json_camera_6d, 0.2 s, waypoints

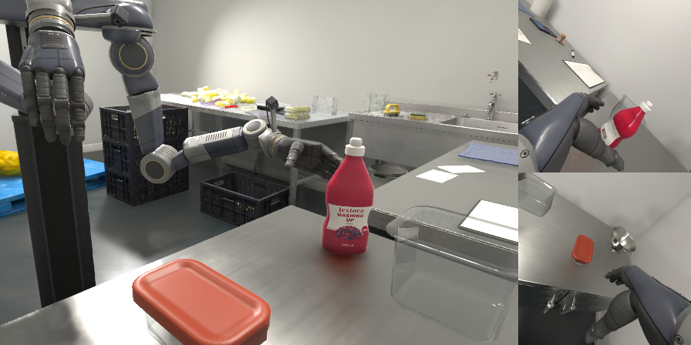R -278 -69 537, -5 96 29, 46 27 -85, 96, tips 15 -12 123, 21 106 124, 4 106 125, -13 107 122, -28 104 102. L 121 -13 760, 5 45 -89, -100 -3 -7, 96, tips 15 12 123, 21 -106 124, 4 -106 125, -13 -107 122, -28 -104 102. Camera 1196, 4 -96 -29
{"right": {"position": [-0.278, -0.069, 0.537], "rotation": [0.888, -0.092, 0.450, 0.457, 0.275, -0.846], "gripper": 0.096, "thumb": [0.015, -0.012, 0.123], "index": [0.021, 0.106, 0.124], "middle": [0.004, 0.106, 0.125], "ring": [-0.013, 0.107, 0.122], "little": [-0.028, 0.104, 0.102]}, "left": {"position": [0.121, -0.013, 0.760], "rotation": [0.053, -0.891, -0.452, -0.997, -0.026, -0.067], "gripper": 0.096, "thumb": [0.015, 0.012, 0.123], "index": [0.021, -0.106, 0.124], "middle": [0.004, -0.106, 0.125], "ring": [-0.013, -0.107, 0.122], "little": [-0.028, -0.104, 0.102]}}

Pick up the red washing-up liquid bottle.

{"right": {"position": [-0.277, -0.068, 0.537], "rotation": [0.888, -0.093, 0.450, 0.457, 0.274, -0.846], "gripper": 0.096, "thumb": [0.015, -0.012, 0.123], "index": [0.021, 0.106, 0.124], "middle": [0.004, 0.106, 0.125], "ring": [-0.013, 0.107, 0.122], "little": [-0.028, 0.104, 0.102]}, "left": {"position": [0.141, -0.010, 0.751], "rotation": [0.050, -0.888, -0.456, -0.998, -0.025, -0.060], "gripper": 0.096, "thumb": [0.015, 0.012, 0.123], "index": [0.021, -0.106, 0.124], "middle": [0.004, -0.106, 0.125], "ring": [-0.013, -0.107, 0.122], "little": [-0.028, -0.104, 0.102]}}
